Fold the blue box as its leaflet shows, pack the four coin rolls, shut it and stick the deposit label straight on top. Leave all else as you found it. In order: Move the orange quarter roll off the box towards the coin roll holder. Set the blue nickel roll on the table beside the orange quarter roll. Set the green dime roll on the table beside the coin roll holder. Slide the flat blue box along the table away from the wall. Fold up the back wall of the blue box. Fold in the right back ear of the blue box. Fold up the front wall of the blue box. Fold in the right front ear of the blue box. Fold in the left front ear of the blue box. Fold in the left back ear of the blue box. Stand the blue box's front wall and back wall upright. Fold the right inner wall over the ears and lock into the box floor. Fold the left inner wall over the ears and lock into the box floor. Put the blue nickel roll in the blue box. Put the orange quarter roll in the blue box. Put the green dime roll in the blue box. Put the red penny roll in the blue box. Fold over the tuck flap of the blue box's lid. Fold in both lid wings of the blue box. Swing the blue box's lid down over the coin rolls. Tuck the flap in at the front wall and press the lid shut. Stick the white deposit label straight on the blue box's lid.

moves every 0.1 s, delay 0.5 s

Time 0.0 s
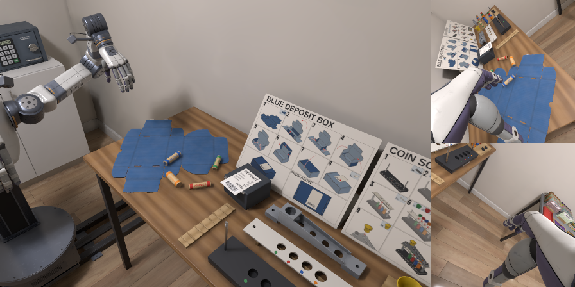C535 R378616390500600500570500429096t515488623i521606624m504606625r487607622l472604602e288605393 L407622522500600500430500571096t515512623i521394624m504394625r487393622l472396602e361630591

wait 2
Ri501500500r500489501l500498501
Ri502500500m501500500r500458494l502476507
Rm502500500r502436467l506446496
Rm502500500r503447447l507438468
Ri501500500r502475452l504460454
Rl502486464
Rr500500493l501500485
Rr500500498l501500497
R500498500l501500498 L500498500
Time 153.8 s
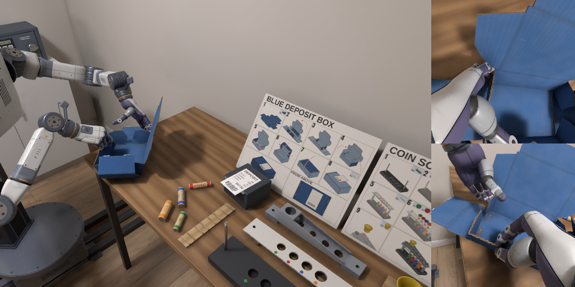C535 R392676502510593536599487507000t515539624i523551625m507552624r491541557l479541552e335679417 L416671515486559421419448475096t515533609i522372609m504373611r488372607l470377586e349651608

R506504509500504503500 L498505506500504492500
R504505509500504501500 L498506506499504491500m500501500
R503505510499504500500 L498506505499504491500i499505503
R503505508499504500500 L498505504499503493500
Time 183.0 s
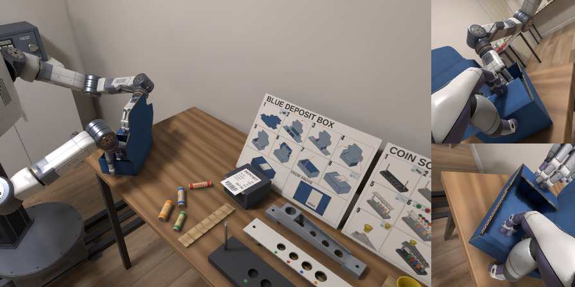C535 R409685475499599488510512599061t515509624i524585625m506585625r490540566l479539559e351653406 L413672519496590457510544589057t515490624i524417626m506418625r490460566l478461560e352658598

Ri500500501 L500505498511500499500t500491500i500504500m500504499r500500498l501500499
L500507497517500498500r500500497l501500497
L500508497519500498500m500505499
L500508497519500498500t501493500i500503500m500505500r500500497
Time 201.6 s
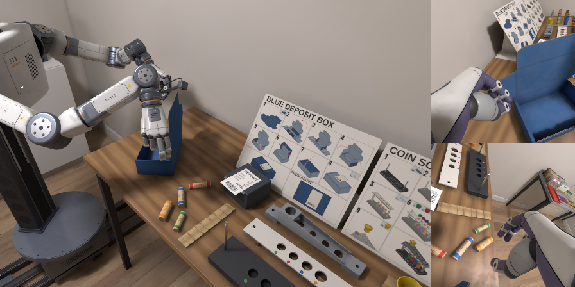C535 R466639444500600500526500403040t515520624i524574625m506574625r490540566l478539560e388621444 L452642538503586450401508508000t515457624i523447625m506449625r490459561l479460555e386634631

hold
R497498499500500499500
hold
R500501499
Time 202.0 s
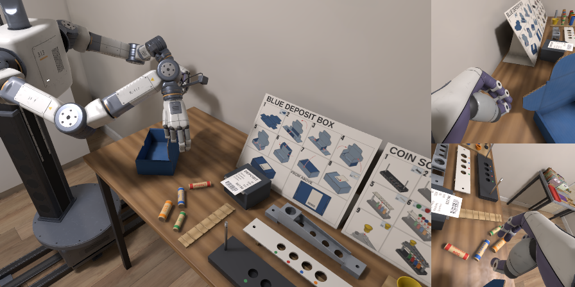C535 R478640453499600500522500403040t515520624i524574625m506574625r490540566l478539560e398621454 L467642547501586449401508511000t515457624i523448625m506449625r490459561l479460555e402634641

hold
R501500501
hold
hold
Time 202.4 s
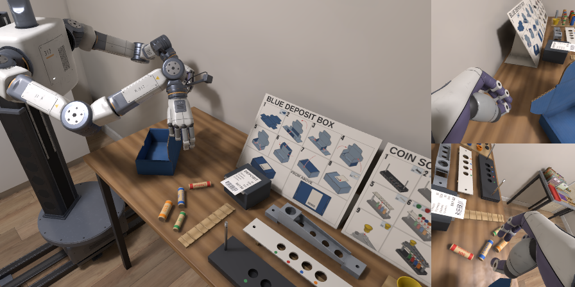C535 R479639453500600500522500402040t515520624i524574625m506574625r490540566l478539560e399621455 L468641548501586450401508512000t515457624i523448625m506449625r490459561l479460555e404634642

hold
hold
R498509494500489500500t500499500i500501500m500501500
R495518487500477500500
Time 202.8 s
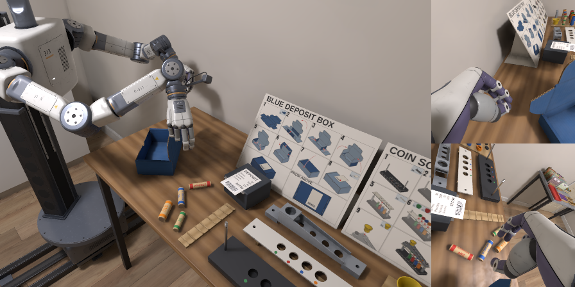C535 R479639453500600500522500402040t515520624i524574625m506574625r490540566l478539560e399621455 L468642548501586450401508512000t515457624i523448625m506449625r490459561l479460555e404634642

R493523482500472500500 Lt500495499
R494522482500471500500
R495522484500471500500
R495522484500471500500
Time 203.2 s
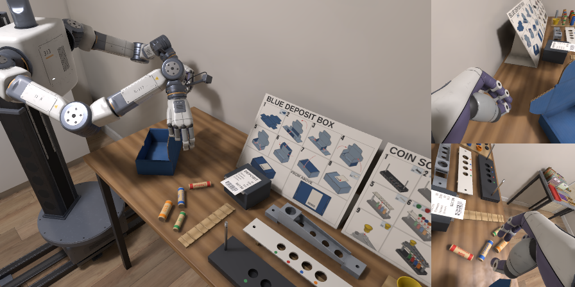C535 R479640453500600500527500404040t515519624i524574625m506574625r490540566l478539560e398622454 L468642548501586449401508512000t515457624i523448625m506449625r490459561l479460555e404634642

R494522484501471500500
R494522483501472500500e471506474
R494523483500472500500 Lt500496498
R494522484500472499500
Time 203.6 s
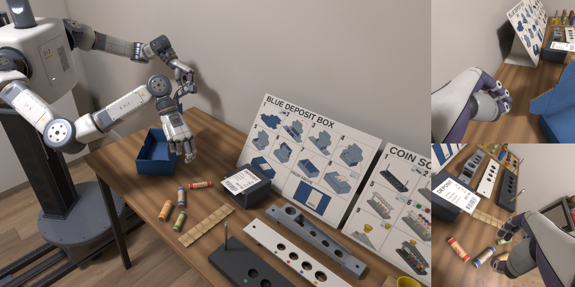C535 R476651445500600500567500426041t515519624i524575625m506575625r490540566l478539560e386630441 L468641548501586450401508512000t515457624i523447625m506449625r490459561l479460555e404634642

R494522484501472499500
R494522483501471500500 Lt500496499
R495522484500471500500
R495521485500473500500
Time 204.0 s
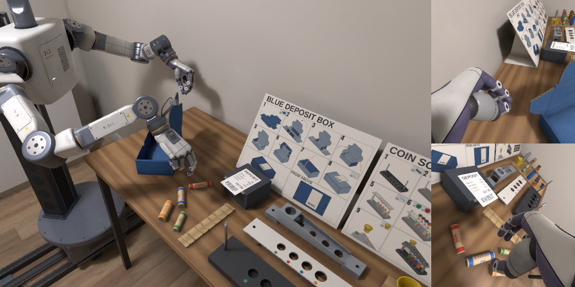C535 R474660439499600500591500458041t515519624i524575625m506575625r490540566l478539560e375633431 L468641548501586450401508512000t515457624i523447625m506449625r490459561l479460555e404634642

R497513490500483500500
R499505495
hold
hold
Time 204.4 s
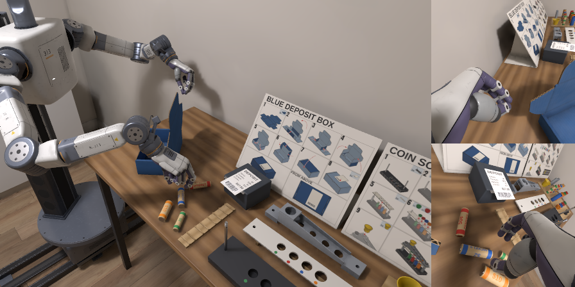C535 R472668433500600500600500493041t515519624i524575625m506575625r490540566l478539560e367634425 L468641548501586450401508512000t515457624i523448625m506449625r490459561l479460555e404634642

hold
hold
hold
R501501500
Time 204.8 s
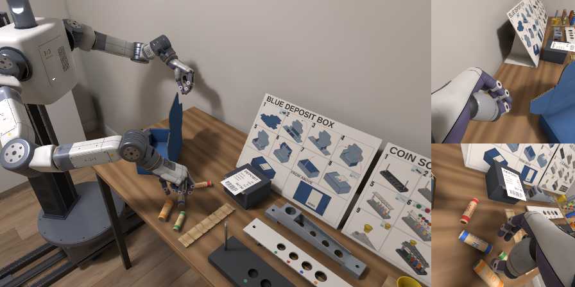C535 R471671430500600500600500508041t515519624i524575625m506575625r490540566l478539560e366634425 L468641548501586450401508512000t515457624i523447625m506449625r490459561l479460555e404634642

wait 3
R502509510500498500500
R504519520500497500500 Lt500495499
R504525522500497500500
R503524515
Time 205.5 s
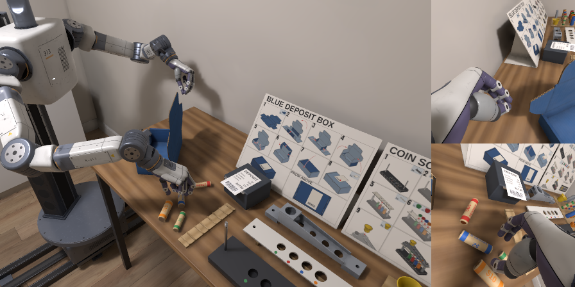C535 R472672430500600500600500508041t515519624i524575625m506575625r490540566l478539560e367634425 L468641548501586450401508512000t515457624i523447625m506449625r490459561l479460555e404634642

R501525507 Lt500496498
R500522502
R499514500
R500505500
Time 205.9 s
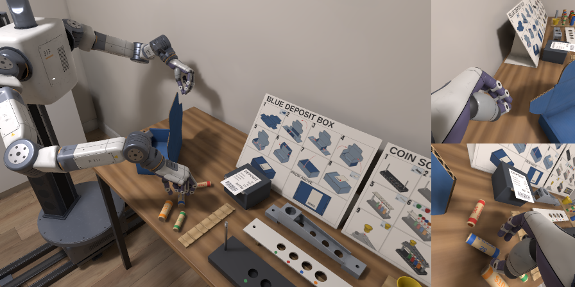C535 R473677436500600500599500511041t515519624i524575625m506575625r490540566l478539560e368637427 L468642548501586450401508512000t515457625i523447625m506449625r490459561l479460555e404634642

R500500500
Rt500505500i500495500m500496500
hold
Rt500505500m500496500
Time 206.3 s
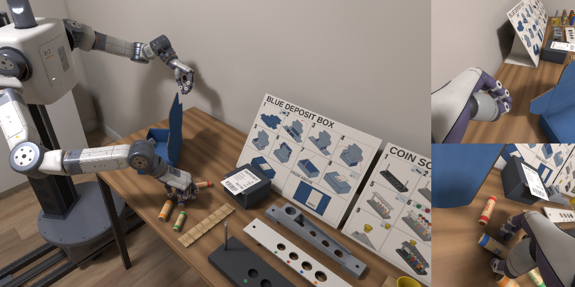C535 R473686438500600500599500511041t515519624i524575625m506575625r490540566l478539560e367640429 L468641548501586450401508512000t515457624i523447625m506449625r490459561l479460555e404634642

Rt500504500i500496500m500496500
Rt500504500i500496500m500496500
Ri500496500m500496500
Rt500504500i500495500m500496500
Rt500504500i500496500m500496500
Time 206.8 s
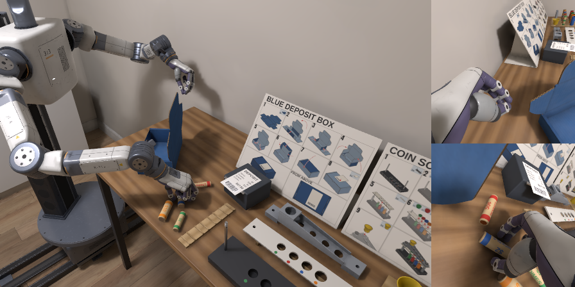C535 R473686438500600500599500511034t515523624i524571625m506572625r490540566l478539560e367641429 L468641548501586450401508512000t515457624i523447625m506449625r490459561l479460555e404634642

Rt500504500i500495500m500496500
Rt500504500i500495500m500496500
Rt500499500i499500500m500495500
Rt500504499i499498499m500499499
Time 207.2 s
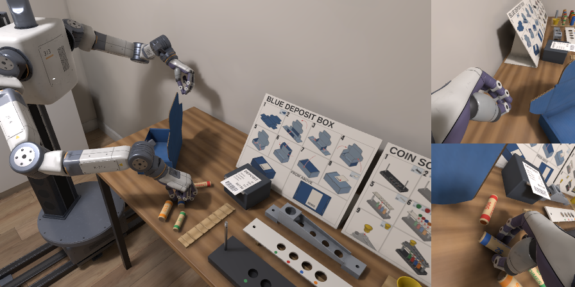C535 R473686438500600500599500511024t515527624i524566625m506567625r490540566l478539560e367641429 L468641548501586450401508512000t515457624i523447625m506449625r490459561l479460555e404634642

Rt501513496i499495498m500496498r500500498l501501498
Rt502521493i499491497m500494496r500500497l501501497
R500499500t502521493i499490497m500492497
R501490500t502519494i498490497r500500497l501500497
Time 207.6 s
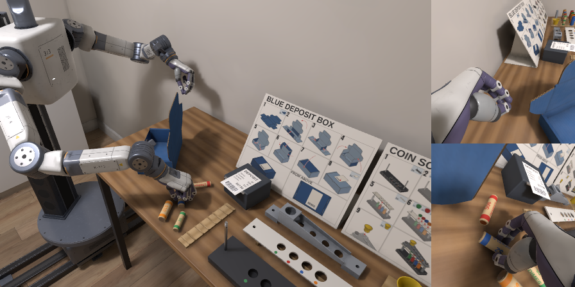C535 R473686438500600500599500511020t515528625i524563626m506562626r490540566l478539560e367640429 L468641548501586450401508512000t515457624i523447625m506449625r490459561l479460555e404634642

R501480500m499491497r500500497l501501498
R501472500l501501498
R499474500r500500497l500500498
R500483501
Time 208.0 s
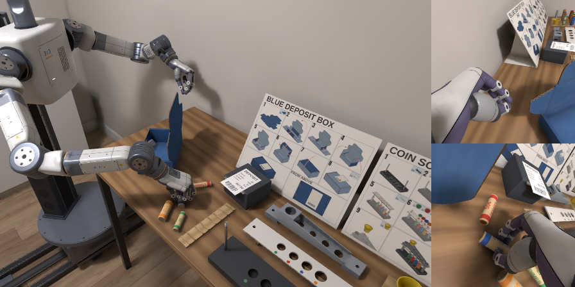C535 R473686438500600500599500511017t515531624i524562625m506563625r490540563l479540557e367641429 L468642548501586450401508512000t515457624i523447625m506449625r490459561l479460555e404634642

R500493500r500501497l500500498
Lt500495499
hold
Rr500501498l500501498
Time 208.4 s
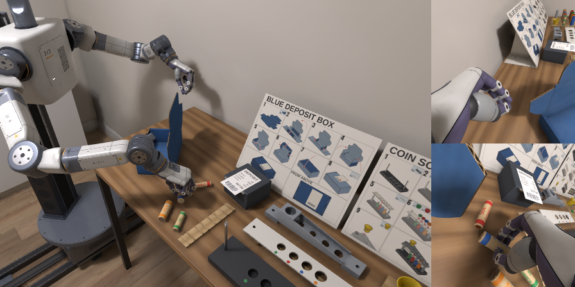C535 R473676438500600500599500511017t515531624i523563625m506562625r490540560l479540554e368638428 L468641548501586450401508512000t515457624i523447625m506449625r490459561l479460555e404634642

R487494501500501498500 Lt500496498
R463484503500504493500e456499474
R444475505500506489500r500501499l500501499e435494464
R438472508500506488500 Lt500496499
R445475516501506490500
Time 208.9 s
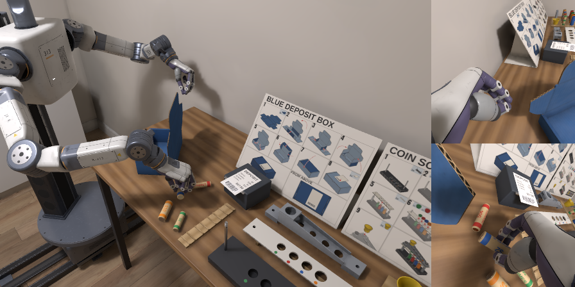C535 R473676438500600500599500511017t515531624i523563625m506562625r490541557l479540552e368637428 L468642548501586450401508512000t515457624i523447625m506449625r490459561l479460555e404634642

R458481527501505491500
R471487539501504493500 L501501501
R484493550501503495500
R494497560501502496500
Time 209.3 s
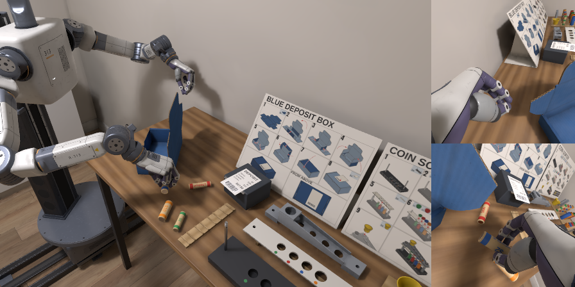C535 R452666440514599499599486503017t515531624i523562625m506562625r490542556l478542551e346635416 L468641548501586450401508512000t515457624i523447625m506449625r490459561l479460555e404634642

R502500566500502497500
R506502568500502497500
R508504567
R509507562500501498500
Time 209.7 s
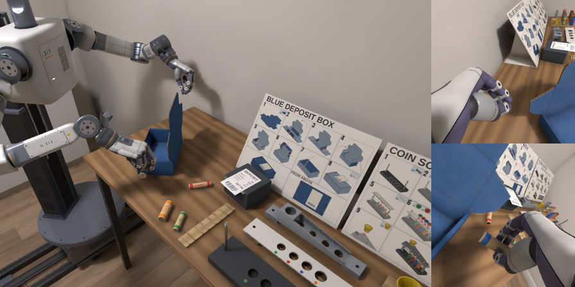C535 R442662454523597499597477498017t515531624i523562625m506562625r490542556l478542550e336635413 L468641548501586450401508512000t515457624i523447625m506449625r490459561l479460555e404634642

R512512554
R514518546500500499500e523519536
R516523538e518514531
R515526531e512512526
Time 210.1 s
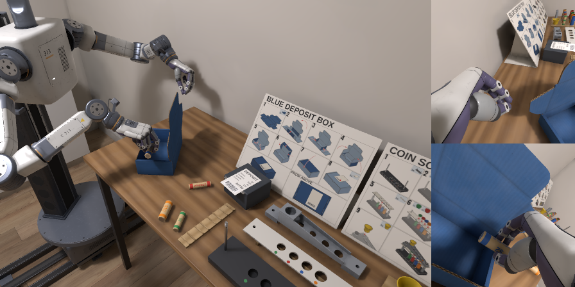C535 R443663481527596499596473495017t515531624i523562625m506562625r490542556l478542550e350651428 L468642548501586450401508512000t515457624i523447625m506449625r490459561l479460555e404634642

R511528522e504511520
R507529514e498509513
R503530506e492508506
R500525501e491506502
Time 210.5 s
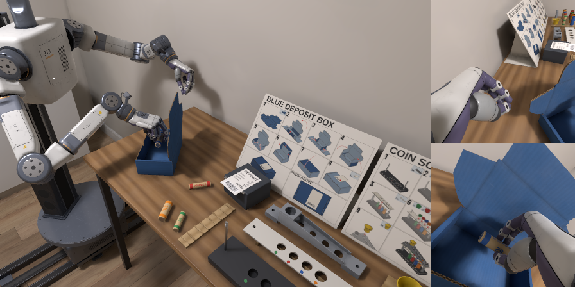C535 R450671502529596498596471495017t515531624i523562625m506562625r490542556l478542550e360659443 L468642548501586450401508512000t515457624i523447625m506449625r490459561l479460555e404634642

R499513499e494503500
Re498501499
hold
hold
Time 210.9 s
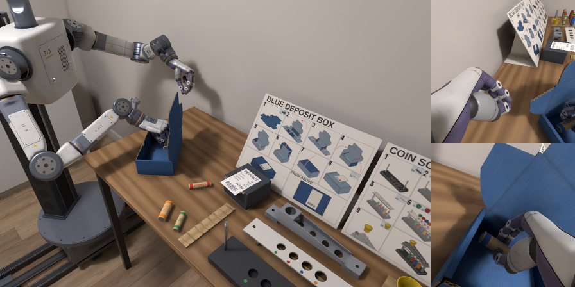C535 R453683508529596498596471495017t515531624i523562625m506562625r490542556l478542550e360663450 L468641548501586450401508512000t515457624i523447625m506449625r490459561l479460555e404634642

R501502499t501514496i499491498m500493497
Rt500505499i500497499m500497499
Rt500499500i500501500m500501500
Rt500497500i500503500m500503500
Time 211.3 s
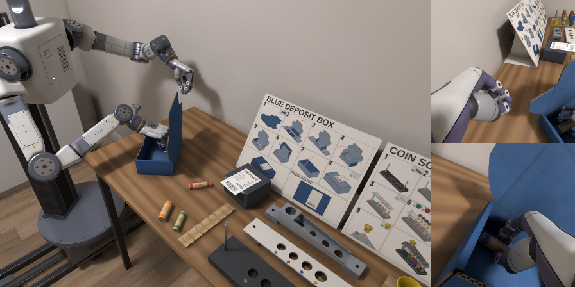C535 R452685508529596499596471495017t515531624i523563625m506563625r490542556l478542550e359664450 L468641548501586450401508512000t515457624i523447625m506449625r490459561l479460555e404634642

Rt500495500i500505500m500505500
hold
R499502500t500495501
Rt500494501
R499500500t500493501
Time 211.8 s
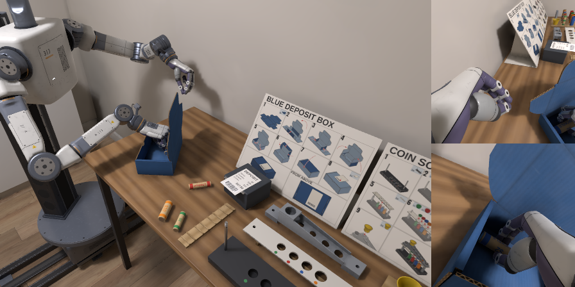C535 R453685507529596499596471495020t515530624i524565626m506565626r490542556l478542550e359664450 L468641548501586450401508512000t515457624i523447625m506449625r490459561l479460555e404634642

R499485498t500492501
R498468495t500492501
R493457484t500498501r500499502l500499502
R485460472t500502500r500500503l500498504
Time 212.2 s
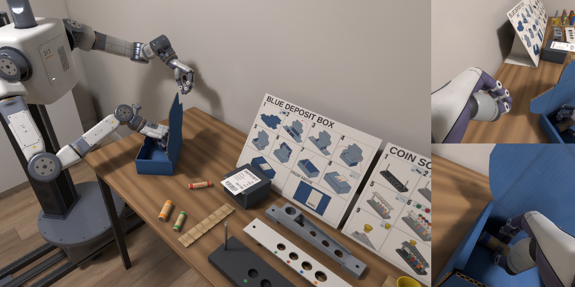C535 R452685507529596499596471495024t515530623i524569626m506568625r490542556l478542550e359664450 L468641548501586450401508512000t515457624i523447625m506449625r490459561l479460555e404634642

R481467458r500499503l500499503e485480463
R480473448500501501500r500499507l501499505e477476456
R484483441e471473456
R490491439500502502500r500500504l500500503e467472459
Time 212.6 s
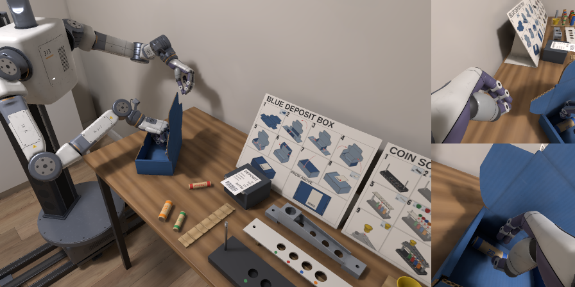C535 R451674505529596499596471495032t515522624i524569626m506569626r490542556l478542551e361662447 L468642548501586450401508512000t515457624i523447625m506449625r490459561l479460555e404634642

R493496437501502503500r500500502l500500502
R495497434501502503500r500500502l500500502
R496499435500502503500
R499500436500503504500t500495500i500505500m501505500
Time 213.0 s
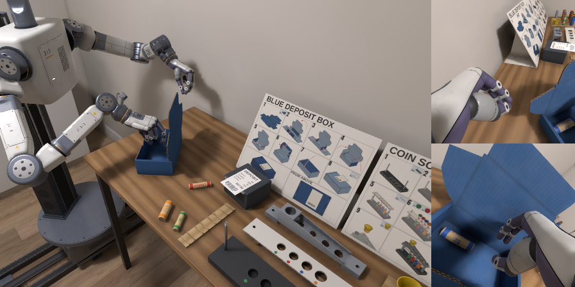C535 R444663485528596498596472494029t515525624i524569626m506569626r490541563l478540556e352653430 L468641548501586450401508512000t515457624i523447625m506449625r490459561l479460555e404634642

R505503439501504505500t500492500i500508500m501508500l501499501
R512507440501505507500
R522511442501506509500
R529515445502508510500
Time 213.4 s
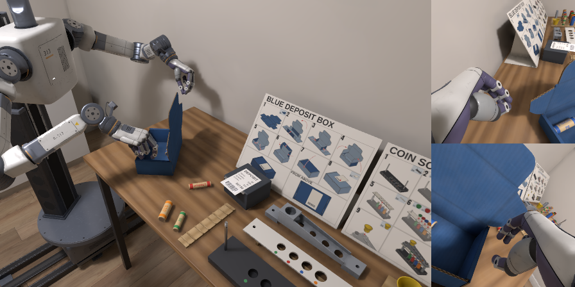C535 R441662458524597498597476491029t515525624i524569626m506569626r490541565l478540559e338639416 L468641548501586450401508512000t515457624i523447625m506449625r490459561l479460555e404634642

R534518448502509511500
R535519451501509511500
R524513469500505508500
R510506488
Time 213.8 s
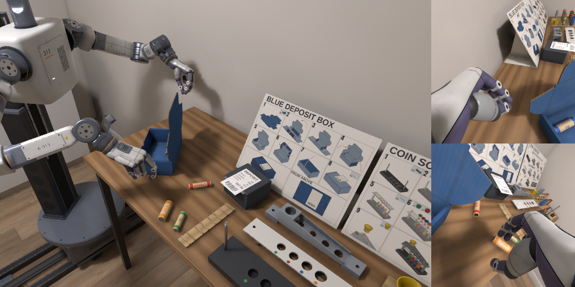C535 R447665431513599499598487483044t515517624i524576626m507576626r490541566l479539560e337632412 L468641548501586450401508512000t515457624i523447625m506449625r490459561l479460555e404634642

R501501499
hold
hold
R506509511500498500500
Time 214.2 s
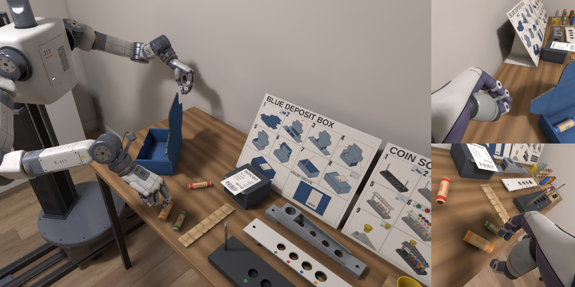C535 R458671415500600501596500474045t515517624i524577626m507577626r490541566l479539560e352634417 L468642548501586450401508512000t515457624i523447625m506449625r490459561l479460555e404634642

R510518521500496500500 Lm499502499
R510524523500496500500
R507524515500497500500
R503524507
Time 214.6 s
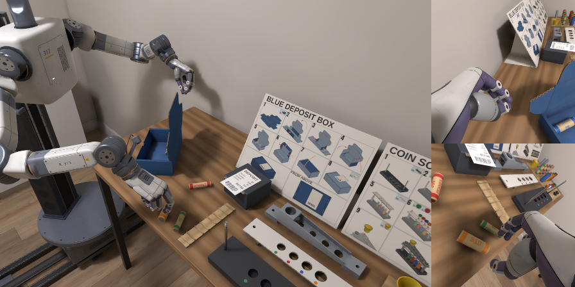C535 R458671414500600500596500474045t515517624i524577626m507577626r490541566l479539560e353635418 L468641548501586450401508512000t515457624i523447625m506449625r490459561l479460555e404634642

R500523502
R500515501
Lt500495499m501502499
R500500500 Lt501496498
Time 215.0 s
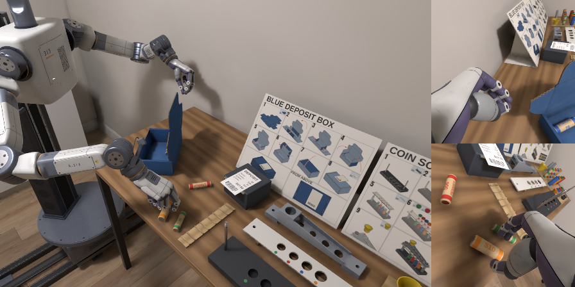C535 R462681422500600500598500479045t515517624i524577626m507577626r490541566l479539560e356639421 L468642548501586450401508512000t515457624i523447625m505449625r490459561l479460555e404634642

Rt500506500i500494500m500494500 Lt500495498
Lt500496498
Ri500494500 Lt500496499
Rt500504500i500494500m500494500
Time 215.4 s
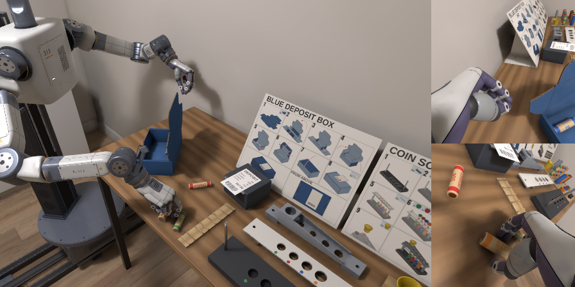C535 R462686423500600500598500479045t515517624i524577626m507577626r490541566l479539560e356641423 L468641548501586450401508512000t515457624i523447625m506449625r490459561l479460555e404634642

Rt500504500i500494500m500494500
Ri500493500m500494500
Rt500504500i500493499m500494499
Rt500504500i500493500m500494500
Rt500501500i500499500m500499500
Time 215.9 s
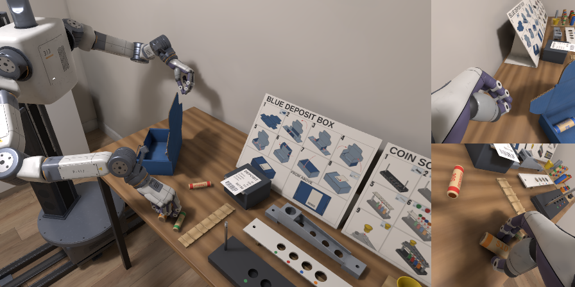C535 R462686422500600500598500479033t515523624i524570626m507571626r490541566l479539560e355641423 L468641548501586450401508512000t516457624i523447625m506449625r490459561l479460555e404634642

Rt501507498i499496499m499498499l500500499
Rt501515496i498493497m499495497r500500497l500500497
Rt502521494i498490496m499491496
R500498500t502519494
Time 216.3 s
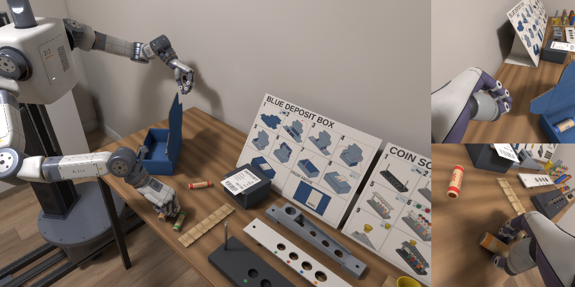C535 R462686422500600500598500479022t515526625i524563626m507563625r490541566l479539560e355641423 L468641548501586450401508512000t516457624i523447625m506449625r490459561l479460555e404634642

R500490500t502520494i499489496m500490496r499500497l501501497
R501480500
R501473500r500500497
R500473501i498489497r500501497l500500498
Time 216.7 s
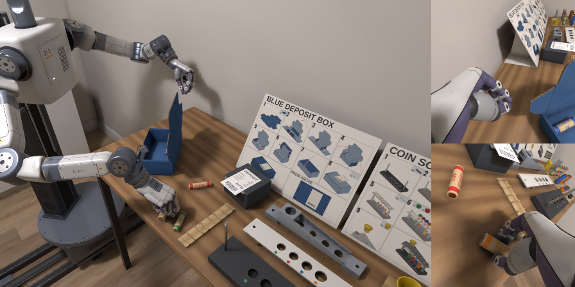C535 R462686422500600500598500479020t515527624i524562626m506563625r490541564l479539558e355641423 L468641548501586450401508512000t516457624i523447625m506449625r490459561l479460555e404634642

R500482501
Rr500501497l500500498
hold
hold
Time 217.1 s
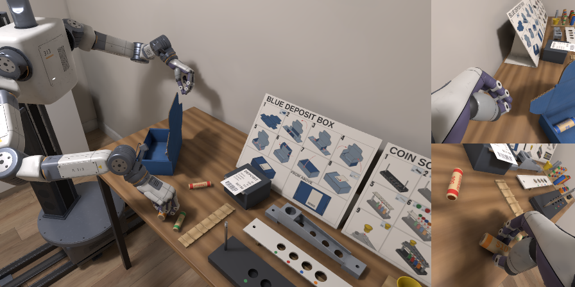C535 R462681422500600500598500479020t515528624i524562625m507563625r490541561l479540555e356639422 L468642548501586450401508512000t516457624i523447625m506449625r490459561l479460555e404634642

Rr500501498l500501499
hold
hold
R500498500
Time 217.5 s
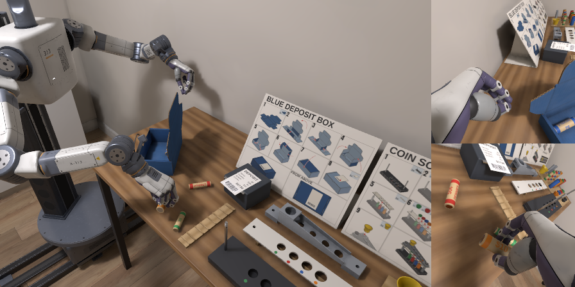C535 R462675423500600500598500479020t515528624i524562626m507562625r490542557l479540552e356638421 L468641548501586450401508512000t516457624i523447625m506449625r490459561l479460555e404634642

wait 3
R481488514499498495500e476495487 Lm499501499
R464477529499495490500
R454472538498494488500
R457473542499494488500
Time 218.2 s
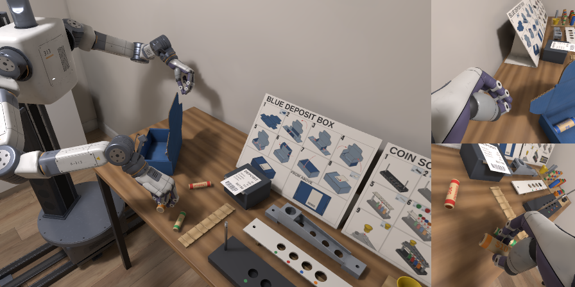C535 R462675423500600500598500479020t515528624i524562626m507562625r490542556l478541551e356638421 L468641548501586450401508512000t516457624i523447625m506449625r490459561l479460555e404634642

R467480547499494490500
R478486551499495492500 Lt501496498
R489492556500496494500
R497497559500497496500 Lm500502499
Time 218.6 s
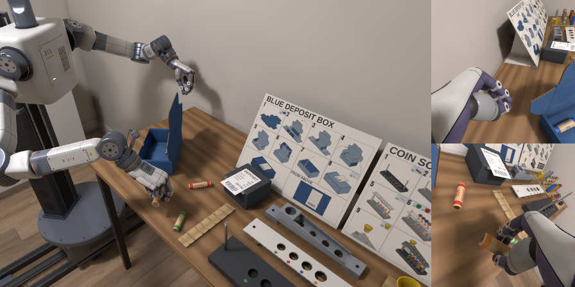C535 R453670429509600499598491483020t515528624i524562626m507562625r490542556l478541551e342635415 L468642548501586450401508512000t516457624i523447625m506449625r490459561l479460555e404634642

R502500563500498496500 Lm500502500
R506503561500498497500
R509508555500498498500
R513514545500499498500 Lt501496499
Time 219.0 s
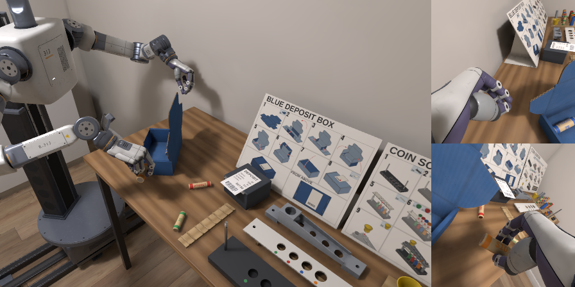C535 R441662451523597498597477491020t515528624i524562626m507562625r490542556l478541551e335636413 L468642548501586450401508512000t516457624i523447625m505449625r490459561l479460555e404634642

R516523532 Lm501502499
R518529520e511515520
R514531511e504510513
R509531506
